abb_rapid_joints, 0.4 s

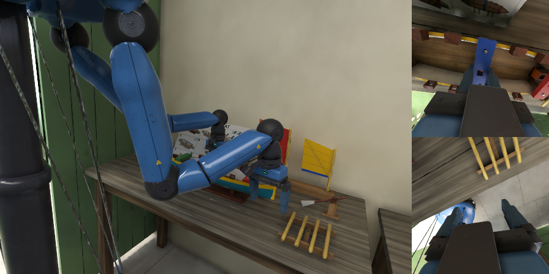R joints 27 6 115 0 -113 -27, 432 -398 162, 13 -7 -99, 0 -100 7, 94. L joints -25 36 61 0 -97 40, 590 -23 118, 0 0 -100, 26 -97 0, 31. Torso joints 764. Base. Camera -177 -715 529, 68 68 -26, 72 -69 7
T_ROB_R: MoveAbsJ [27.4,5.9,115.1,0.0,-112.9,-27.4], vmax, fine, tool0;
T_ROB_R: g_MoveTo 94.0;
T_ROB_L: MoveAbsJ [-25.1,36.1,61.4,-0.1,-97.3,39.9], vmax, fine, tool0;
T_ROB_L: g_MoveTo 30.9;
Set_torso [764.0];
Set_base [0.0,0.0,0.0];

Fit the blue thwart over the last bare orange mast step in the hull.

T_ROB_R: MoveAbsJ [28.4,6.8,109.4,1.8,-107.9,-31.0], vmax, fine, tool0;
T_ROB_R: g_MoveTo 54.0;
T_ROB_L: MoveAbsJ [-25.1,36.1,62.6,-0.1,-98.6,39.9], vmax, fine, tool0;
T_ROB_L: g_MoveTo 42.9;
